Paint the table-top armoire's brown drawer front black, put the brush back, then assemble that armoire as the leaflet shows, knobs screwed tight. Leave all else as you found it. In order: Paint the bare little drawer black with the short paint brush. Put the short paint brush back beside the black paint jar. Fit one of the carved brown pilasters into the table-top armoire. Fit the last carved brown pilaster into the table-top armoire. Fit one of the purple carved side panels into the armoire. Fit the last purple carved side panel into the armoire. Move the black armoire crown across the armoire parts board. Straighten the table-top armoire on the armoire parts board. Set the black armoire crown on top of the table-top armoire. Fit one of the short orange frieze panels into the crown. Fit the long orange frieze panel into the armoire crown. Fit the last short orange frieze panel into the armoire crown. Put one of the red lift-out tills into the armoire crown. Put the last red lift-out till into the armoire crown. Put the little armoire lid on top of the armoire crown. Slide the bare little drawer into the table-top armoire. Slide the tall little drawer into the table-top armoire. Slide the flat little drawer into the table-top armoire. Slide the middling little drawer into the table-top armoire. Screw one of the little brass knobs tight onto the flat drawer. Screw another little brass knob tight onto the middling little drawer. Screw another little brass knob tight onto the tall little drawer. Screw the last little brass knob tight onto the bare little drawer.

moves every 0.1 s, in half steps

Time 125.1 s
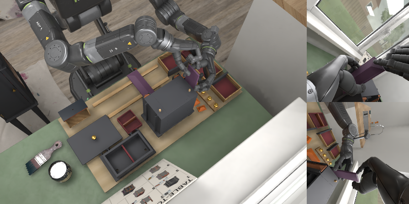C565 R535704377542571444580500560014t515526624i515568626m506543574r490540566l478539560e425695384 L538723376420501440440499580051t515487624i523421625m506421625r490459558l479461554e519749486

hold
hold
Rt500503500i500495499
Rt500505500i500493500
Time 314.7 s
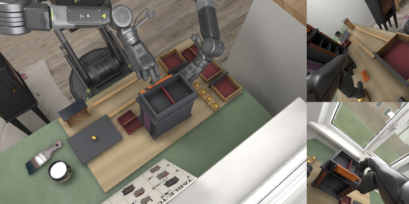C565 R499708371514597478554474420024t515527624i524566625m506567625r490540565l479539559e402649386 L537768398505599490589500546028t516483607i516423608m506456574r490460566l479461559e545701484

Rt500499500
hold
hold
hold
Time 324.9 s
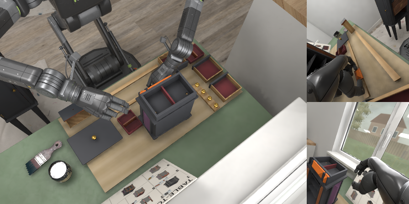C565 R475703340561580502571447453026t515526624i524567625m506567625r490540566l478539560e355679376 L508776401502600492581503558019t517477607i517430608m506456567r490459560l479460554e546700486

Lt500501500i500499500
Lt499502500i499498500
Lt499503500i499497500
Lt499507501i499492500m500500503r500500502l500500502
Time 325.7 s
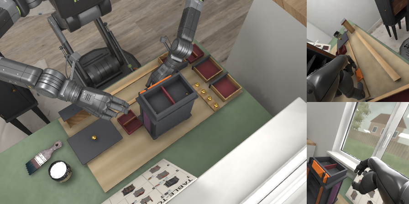C565 R475703340561580502571447453026t515526624i524567625m506567625r490540566l478539560e355679376 L508776401502600492581503558031t515485607i516422608m506457573r490461563l478460557e546700486

Lr500500502l500500502
Lr500500502
Lt501500500
Lr500499501l500501501
L499490502
L499474502
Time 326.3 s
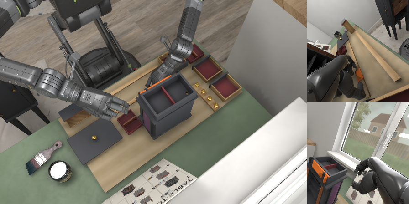C565 R475703340561580502571447453026t515526624i524567625m506567625r490540566l478539560e355679376 L508774401502600492581503558031t516485607i516422608m506457574r490460566l478461559e546700486

L500458503l501500501
L500454503
L500462503
hold
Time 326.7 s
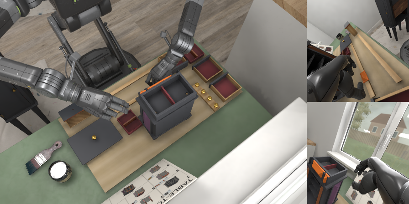C565 R475703340561580502571447453026t515526624i524567625m506567625r490540566l478539560e355679376 L508767401502600492581503558031t516485607i516422608m506457574r490460566l479461560e546696488

hold
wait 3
Lt500501503i499497505
Lt503508512i498489514
Lt499517516i499479516
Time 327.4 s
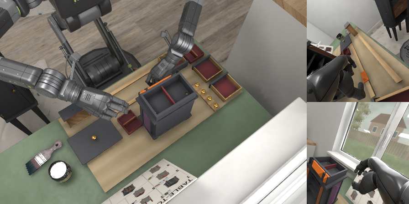C565 R475703340561580502571447453026t515526624i524567625m506567625r490540566l478539560e355679376 L508767401502600492581503558035t517487611i515417614m506457574r490460566l479461560e547696488

Lt499523513i501478510
Lt498518505
Lt500510500i501494499
Lt499505499
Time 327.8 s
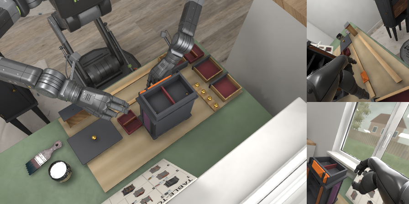C565 R475703340561580502571447453026t515526624i524567625m506567625r490540566l478539560e355679376 L508767401502600492581503558069t516510624i515395624m506457574r490460566l479461560e547696488

hold
hold
hold
L498486503503490502500t500497501i500503501
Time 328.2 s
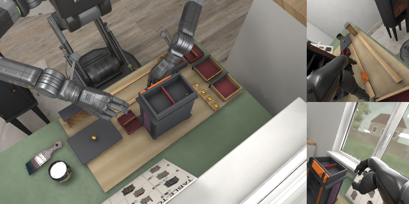C565 R475703340561580502571447453026t515526624i524567625m506567625r490540566l478539560e355679376 L508767401502600492581503559070t515512623i515397625m506457574r490460566l479461560e547696488

L496478505506478505500t500492502i500508501e502468501
L499480504508464506500t500489501i500512500
L499486504509452504500t500489501i500509500
L500492503509444504500t500490500
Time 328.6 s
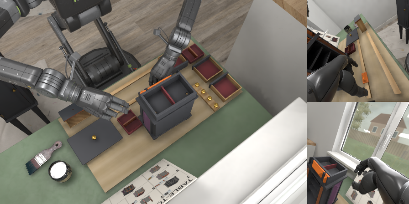C565 R475703340561580502571447453026t515526624i524567625m506567625r490540566l478539560e355679376 L507763402500600499561501579052t515500625i515410626m506457574r490460566l479461560e547688488

L502496501508442506500t500490500i500506499
L503498502506446505500t500490500i500510500e480426480
L502496504503452502500t500490500i500510500e477430478
Re501500498 L500496503503454502500t500490500i500511500e487464488
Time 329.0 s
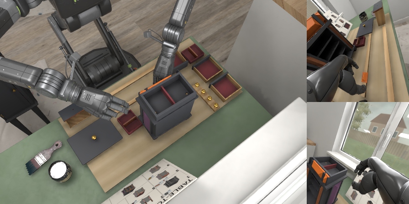C565 R475703340561580502571447453026t515526624i524567625m506567625r490540566l478539560e355679376 L508763402497600502528499596035t515489625i515420626m506457574r490460566l479461560e543674485

L499498504503452502500t500491500i500511500e505514506
L503496502503448500500t500491500i500505500e516544515
L508494503500444497500t500502500i500502500
L506496505500440497500t500496499i500507499m500500499r500500499l500500499
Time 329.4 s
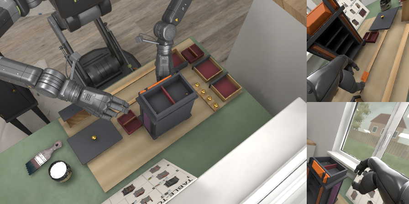C565 R476703340561580502571447453026t515526624i524567625m506567625r490540566l478539560e355678376 L509763402496600502490497599025t515482625i515427626m506457574r490460566l479461560e545679487

L503494502498440496500t500499500i500502500m500500501r500501500l500501500
L500494503498442496500t500497499i500503499r500501500
L502494504498448496500t500493499i500505499m500500499r500500499l500500499e486508469
L501496506500454497500t500498500i500499500m499500500r500499500l501500500
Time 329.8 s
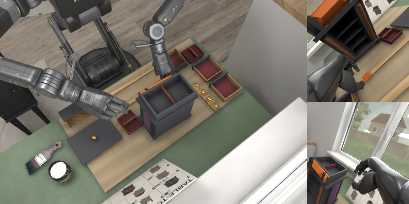C565 R475703340561580502571447453026t515526624i524567625m506567625r490540566l478539560e356679376 L509762402498600500452499588017t515477624i515433625m506457573r490460565l479461559e544682483

L502498504500466497500
L499500504500478497500m500500501l500500501
L500500503500488497500
hold
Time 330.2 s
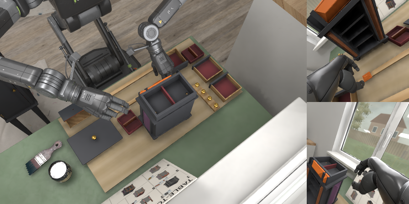C565 R475703340561580502571447453026t515526624i524567625m506567625r490540566l478539560e355679376 L509762403500600500440500580020t515478624i516429625m506457574r490460566l479461560e542683479

hold
L500498503
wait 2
L500518503
L501534506
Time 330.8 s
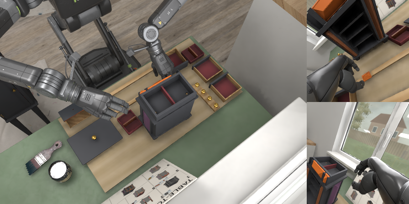C565 R475703340561580502571447453026t515526624i524567625m506567625r490540566l478539560e355679376 L509765403500600500440500580020t515478624i516429625m506457574r490460566l478461560e542684479

L501540506500498500500e499522494
L502532504e496516492
L500528503e498516493
L500524503e500516497
